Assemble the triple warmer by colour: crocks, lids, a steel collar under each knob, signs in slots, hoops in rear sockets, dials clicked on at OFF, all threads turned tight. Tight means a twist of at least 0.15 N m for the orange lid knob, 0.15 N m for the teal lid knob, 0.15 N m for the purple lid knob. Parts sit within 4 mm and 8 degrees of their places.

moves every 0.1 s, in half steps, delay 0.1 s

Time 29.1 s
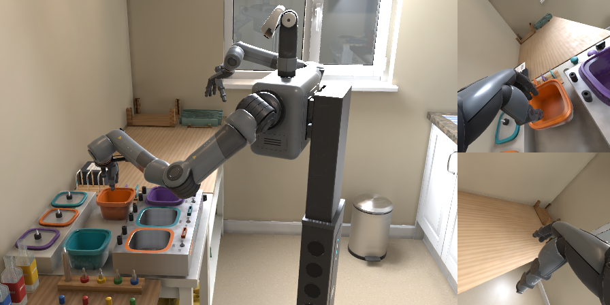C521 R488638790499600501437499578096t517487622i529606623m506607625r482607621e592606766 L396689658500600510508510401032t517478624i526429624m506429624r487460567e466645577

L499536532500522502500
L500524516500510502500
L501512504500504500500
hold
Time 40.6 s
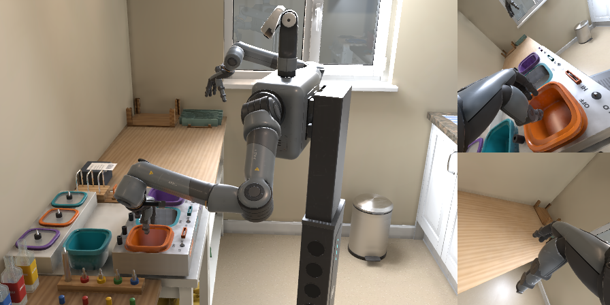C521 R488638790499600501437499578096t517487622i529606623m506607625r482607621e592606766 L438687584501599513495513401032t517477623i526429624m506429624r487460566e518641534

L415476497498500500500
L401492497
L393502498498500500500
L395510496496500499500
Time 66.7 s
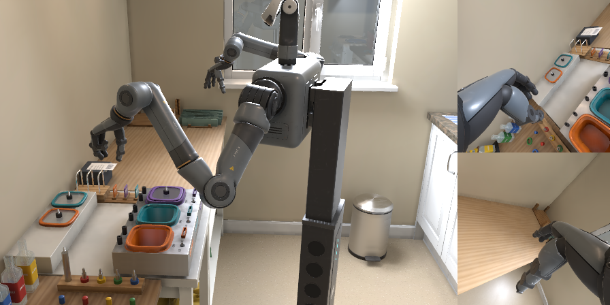C521 R484628789499600500435499576096t517487622i529606623m506607625r482607621e588597767 L416629579501600500594499465036t517480624i526427624m506427624r487460567e496647556

L501500496 B500500540
B500500547
R500498498 B500500554
L500500498 B500500561
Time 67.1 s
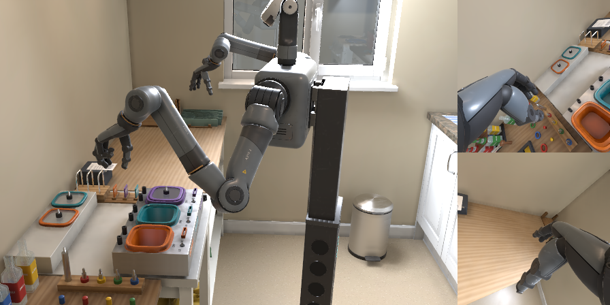C521 R463628775499600500425499566096t517487622i529606623m506607625r482607621e570596770 L427629558501600500598499479036t517480624i526427624m506427624r487460567e509647548

R500500498 B500500566
R498500498 B501500571
L502500498 B501500575
B500500580
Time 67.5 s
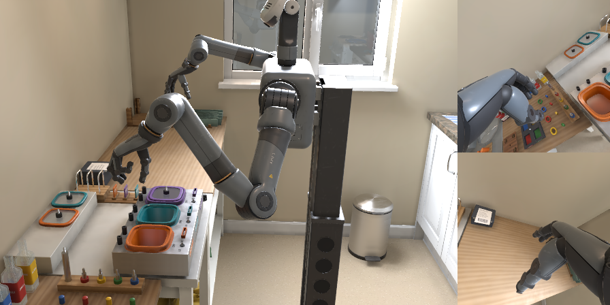C521 R437628751499600500413499549096t517487622i529606623m506607625r482607621e542596769 L447629531501600501600499500036t517480624i526427624m506427624r487460567e529647539

B500500582
B500500583
L502500498 B500500583
B500500582
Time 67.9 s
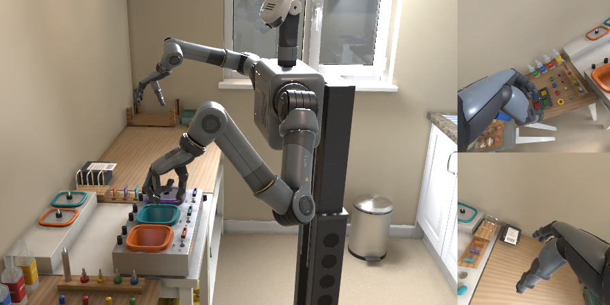C521 R416628722499600500404499529096t517487622i529606623m506607625r482607621e511596760 L474629509501600501598499522036t517480624i526427624m506427624r487460567e556647534

L500500500 B501500581
R500500500 B501500579
B501500576
B500500571
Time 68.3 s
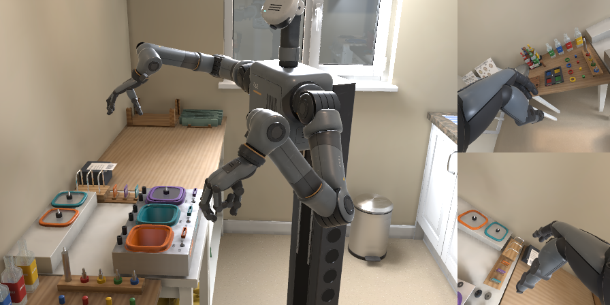C521 R400628684499600500400499505096t517487622i529606623m506607625r482607621e484596745 L508629492500600501590499544036t517480624i526427624m506427624r487460567e581647536

B500500566
B500500559
L500498502 B500500552
R499500504 B500500545
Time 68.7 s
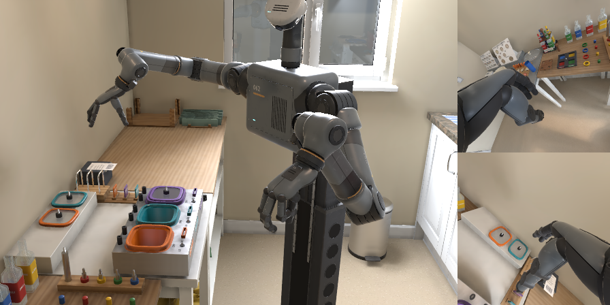C521 R395628649499600499401499484096t517487622i529606623m506607625r482607621e467596729 L540629484500600501578499562036t517480624i526427624m506427624r487460567e600647541

L498500502 B501500537
L498500502 B501500529
B500500521
R500500502 B500500513
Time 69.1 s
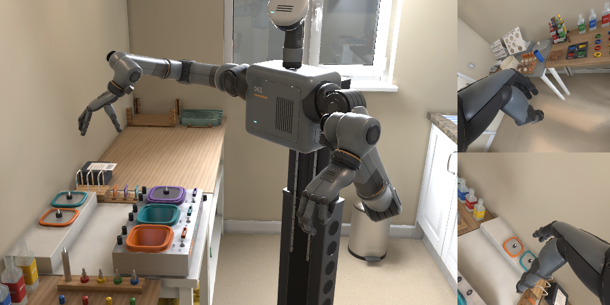C521 R394628634499600499403499475096t517487622i529606623m506607625r482607621e459596720 L555629483500600501572499569036t517480624i526427624m506427624r487460567e609647545

R501500504 L498498502
hold
hold
hold
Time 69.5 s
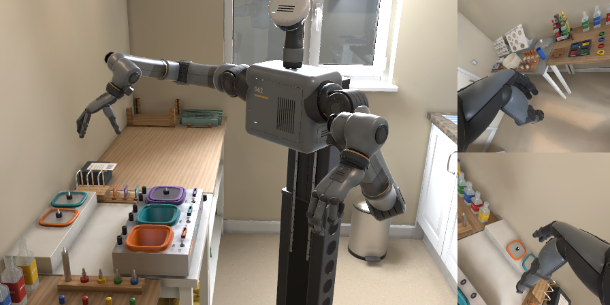C521 R394628633499600499404499474096t517487622i529606623m506607625r482607621e458596719 L556629483500600501571499570036t517480624i526427624m506427624r487460567e609647545

hold
hold
hold
hold
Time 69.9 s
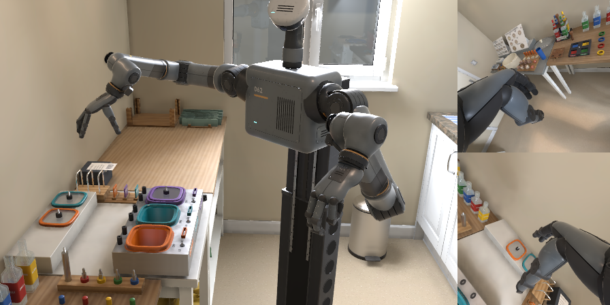C521 R395628633499600499404499474096t517487622i529606623m506607625r482607621e458597719 L555629483500600501571499570036t517480624i526427624m506427624r487460567e609647545

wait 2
Rr501487502
Rr503461495
Rr505439469
Rr504448451
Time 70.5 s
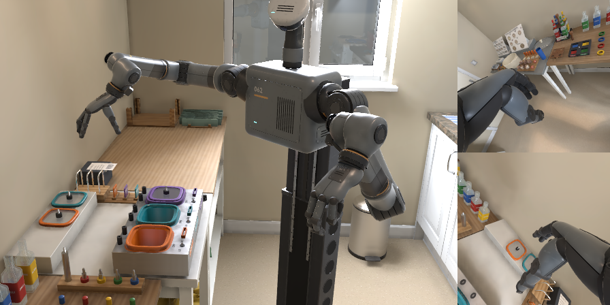C521 R394628633499600499404499474096t517487622i529606623m506607625r484580621e458597719 L555629483500600501571499570036t517480624i526427624m506427624r487460567e609647545

Rr502472456
Rr500493476
hold
Rt500501500i500499500m500499500r500501494
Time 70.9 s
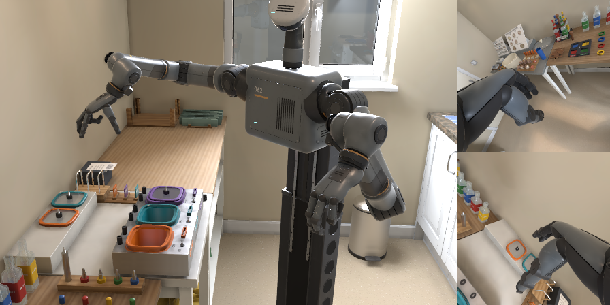C521 R394628633499600499404499474096t517487622i529606623m506607625r487539572e458597719 L555629483500600501571499570036t517480624i526427624m506427624r487460567e609647545

R492500499t500506502i499494501m500493500
R478502497500502500500t500512502i499489501m500488500
R464518495t500514502i499486501m500488500
R455538493500504500500t500511500i499488500m500488500
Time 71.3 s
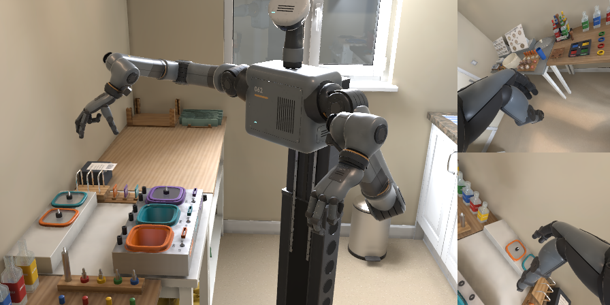C521 R390630632499600499403499475081t517498624i528595625m506596625r487540567e456595717 L556629483500600501571499570036t517480624i526427624m506427624r487460567e609647545

R452552495t500509499i499488500m500488500
R452556495500504500500t500509499i499489500m500488500
R456558495t500512500i499488500m500488500
R456558493500504502500t500512500i499489500m500488500e487540478
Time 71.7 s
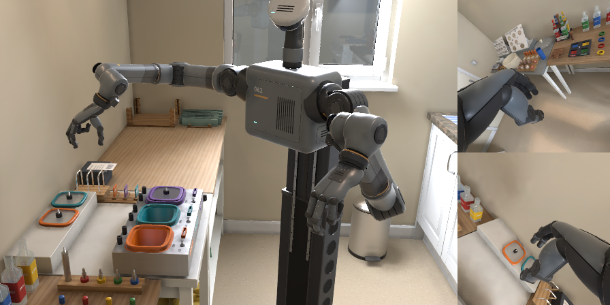C521 R381640631500600499403500477059t517508623i527582625m506584625r487540567e453599712 L555629483500600501571499570036t517480624i526427624m506427624r487460567e609647545

R458558494t500511500i500495500m500495500e488544474
R458558494500502502500t500503500i500496500m500495500
R460560494500504502500t500502500
R460562496t500499500m500499500
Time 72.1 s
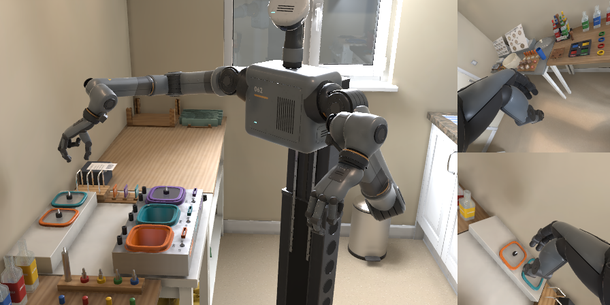C521 R371654629499600499402499480039t517518624i526574625m506574625r487540567e450608706 L555629483500600501571499570036t517480624i526427624m506427624r487460567e609647545

R460560496500502500500t500511499i500494499m500495499r500500498
R462560496500504500500t500502500i500500499m500499500r500499500
R464562495i500501500
R464562495500502502500r500500501
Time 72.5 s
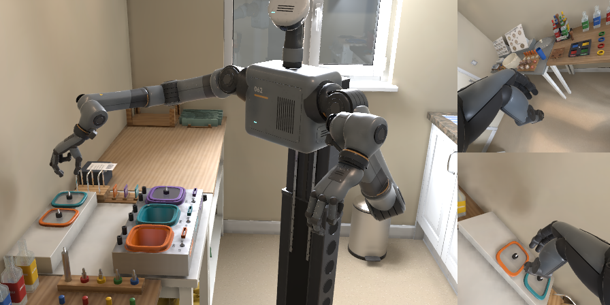C521 R363666628500600500402500482032t517523623i526571624m506572624r487540566e448615699 L555629483500600501571499570036t517480624i526427624m506427624r487460567e609647545

R466564497500502502500e497536463
R468566497500504502500
R472564498
R476564496
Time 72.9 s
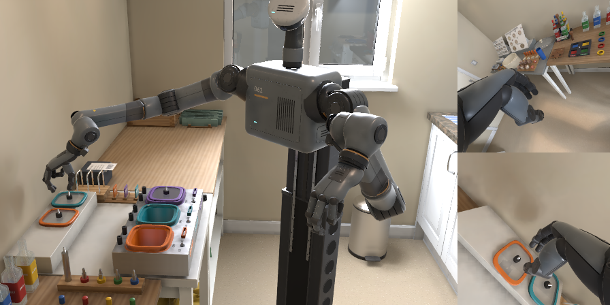C521 R356680627499600499401499483036t517520624i526573625m506573625r487540567e446622690 L555629483500600501571499570036t517480624i526427624m506427624r487460567e609647545

R484554498500502500500
R492536499
R498518502
hold
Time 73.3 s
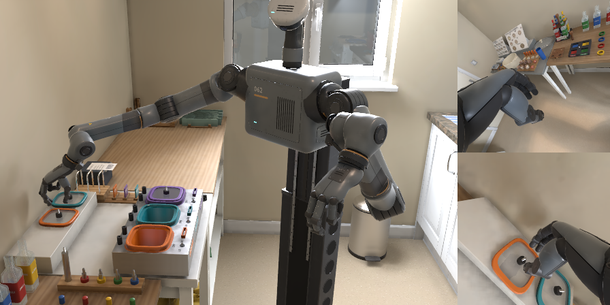C521 R353691627500600499401500484036t517520624i526573625m506573625r487540567e446624685 L555629483500600501571499570036t517480624i526427624m506427624r487460567e609647545

hold
hold
hold
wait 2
R500514498
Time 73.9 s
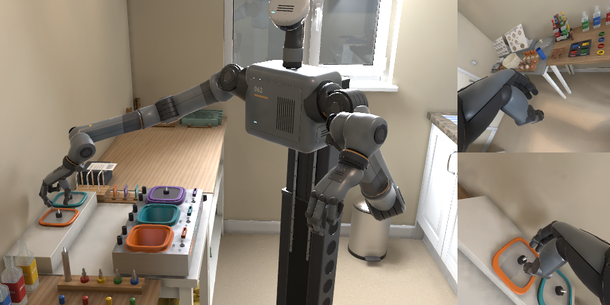C521 R353691627499600499401499484036t517520624i526573625m506573625r487540567e446624685 L555629483500600501571499570036t517480624i526427624m506427624r487460567e609647545

R503530496498500500500
R503540496
R502542498t500503500i500497500m500497500
R502532500t500509500i499492500m500492500
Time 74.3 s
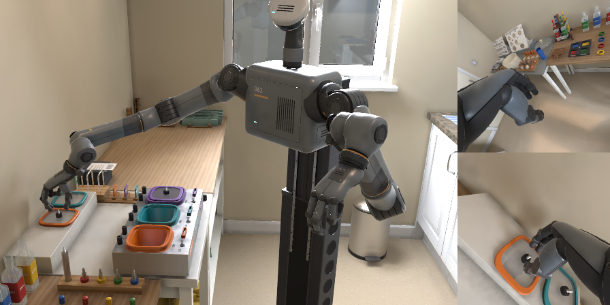C521 R353698626500600498401499484035t517521624i526573625m506572625r487540567e447627682 L555629483500600501571499570036t517480624i526427624m506427624r487460567e609647545

R502520500t500513500i499488500m500488500
Rt500509500i499491500m500492500
Rt501510497i500495498m500495498r500500499
Rt503524490i499489495m500489494r500500497
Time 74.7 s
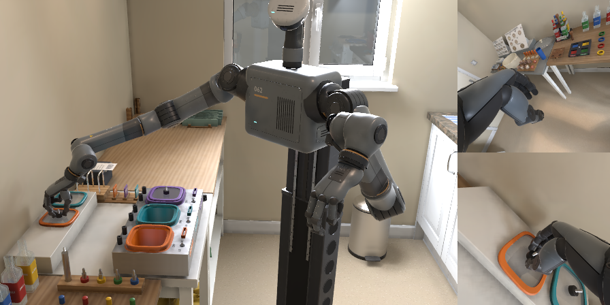C521 R353701626500600498401499484016t517530624i525563625m506563625r487540567e447628681 L555629483500600501571499570036t517480624i526427624m506427624r487460567e609647545

Rt505538480i499482492m500482490
Rt505538479i498480492m500481490r500500497
R500498500t505537480i498479492m500480490r500500497
R500496500r500500497
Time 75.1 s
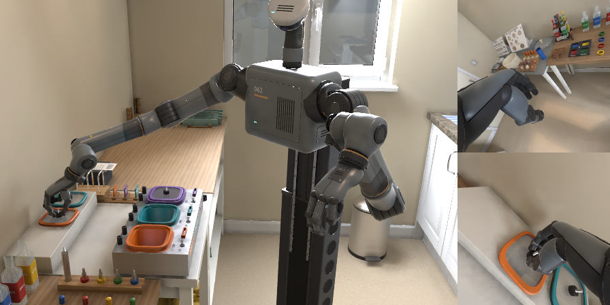C521 R353701626499600498401499484011t517535622i525563624m506563624r487540563e447628681 L555629483500600501571499570036t517480624i526427624m506427624r487460567e609647545

R500480500i498478491r500500497
R505462497r500500497e501494518
R526446486t505535482e505492535
R555440474i498479492m500480490r500501497e509488548
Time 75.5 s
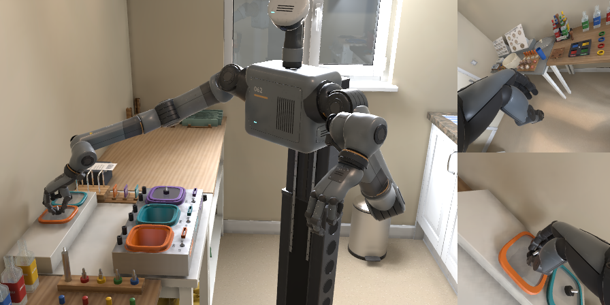C521 R354696625500600498401499484011t517535622i525563624m506563624r487540560e447626685 L555629483500600501571499570036t517480624i526427624m506427624r487460567e609647545

R574446465t505534483e511488546
R587460459e510492538
R592470453t506532484i498481492m500481490r500501499e510496528
R594476452t506531485m500482491e509500520
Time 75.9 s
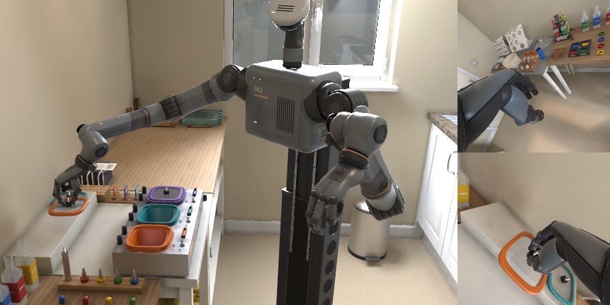C521 R370685618499600498401499484011t516535622i525562624m506563624r487541557e450625694 L556629483500600501571499570036t517480624i526427624m506427624r487460567e609647545

R594480452t505530486i499482493r500501499e508504511
R596484452t505530486e507508505
R597486450e505510497
R597488450500498500500e503514490
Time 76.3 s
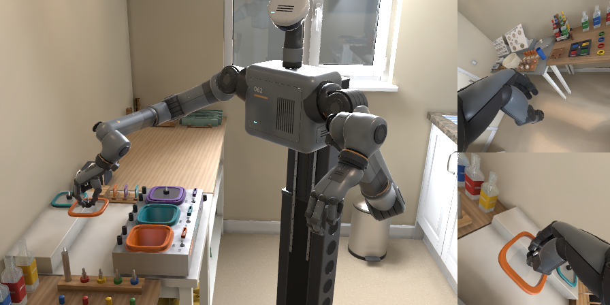C521 R394681606499600498401499485012t516534622i525562624m506562624r486542556e451626695 L555629483500600501571499570036t517480624i526427624m506427624r487460567e609647545

R596490452e502518484
R596494452e503522478
R594498452500500498500e495512469
R595500450e481494463
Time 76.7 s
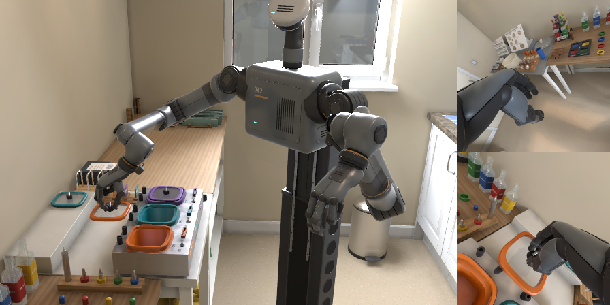C521 R414680596499600498401498484012t516534622i525562624m506562624r486542556e451630691 L555629483500600501571499570036t517480624i526427624m506427624r487460567e609647545

R596504452e472482455
R592510453e472480447
R581520460e478486446
R568528466e483492449
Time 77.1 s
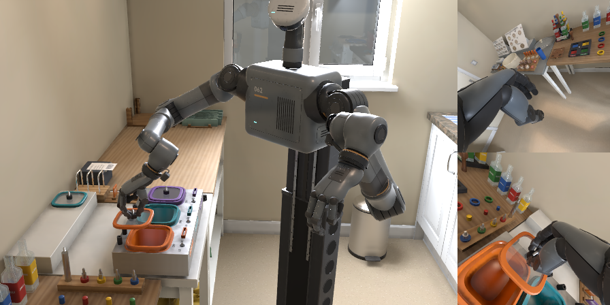C521 R432681587499600498401498484012t516534622i525562624m506562624r486542556e446626680 L555629483500600501571499570036t517480624i526427624m506427624r487460567e609647545

R544528478e491498464
R520522491e495498481
R506512499
hold
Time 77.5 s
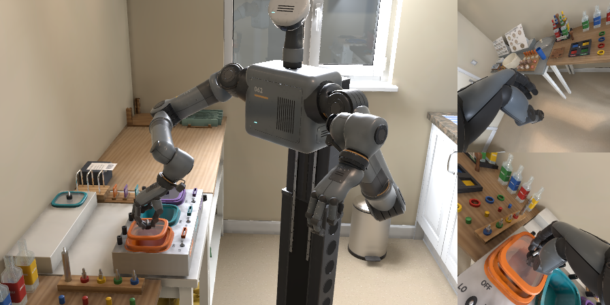C521 R440687583499600498401499484012t516534622i525562624m506562624r486542556e445626675 L555629483500600501571499570036t517480624i526427624m506427624r487460567e609647545

Rt505529487m500483492
hold
hold
hold
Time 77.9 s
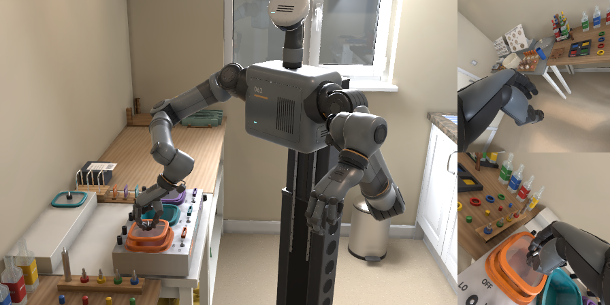C521 R440687583499600498401499484012t517534622i525562624m506562624r486542556e445626675 L555629483500600501571499570036t517480624i526427624m506427624r487460567e609647545

hold
Rt505530486
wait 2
R504506501499498504500
R506514501497496508500e496494497
R504520501e495490495
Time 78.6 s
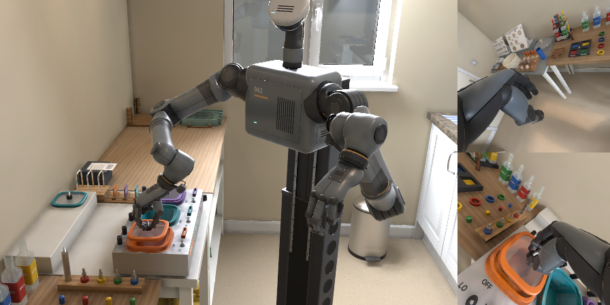C521 R441689583497600498402497483012t517534622i525562624m506562624r486542556e444626675 L555629483500600501571499570036t517480624i526427624m506427624r487460567e609647545

R500520500e495492493
R500518500500500502500e497496491
R500512500t504523491i499486495m500487494e495492493
R500504500500500500500t501508498i500495499m500495499
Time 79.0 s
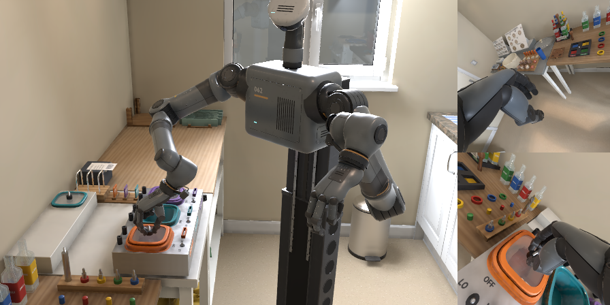C521 R441693583495600497402494482012t517534622i525562624m506562624r486542556e443624673 L555629483500600501571499570036t517480624i526427624m506427624r487460567e609647545

Rt500499500i500501500m500501500
Rt500499500i500501500
Rt500499500i500502500m500502500
Rt500498500i500502500m500502500
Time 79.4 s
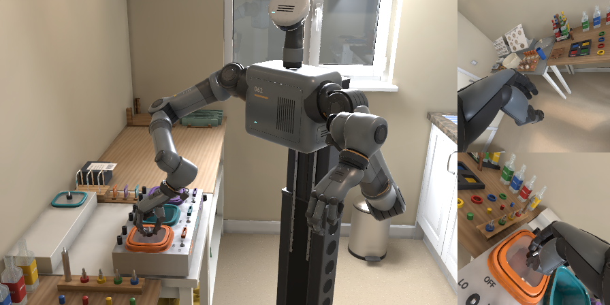C521 R441693583495600497402495482016t517532623i525564625m506564624r486542556e443624673 L556629483500600501571499570036t517480624i526427624m506427624r487460567e609647545

Rt500493500i501506500m500506500r500499502
Rt500488500i501510500m500511500r500499505
Rt500487500i501507500m500508500r500499505
Rt500488501i500503500m500504500r500499505
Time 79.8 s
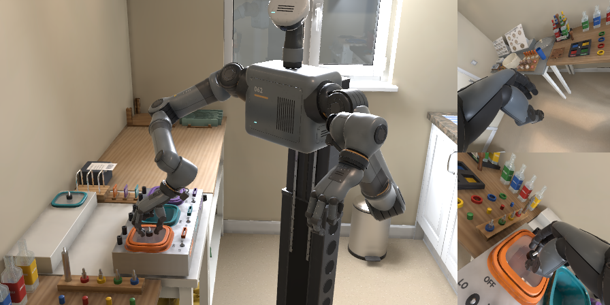C521 R441693583495600497402495482034t517523623i526573625m506573625r487541560e443624673 L555629483500600501571499570036t517480624i526427624m506427624r487460567e609647545

Rt500491501r500499505
Rm500499500r500499505
hold
Rt500498500
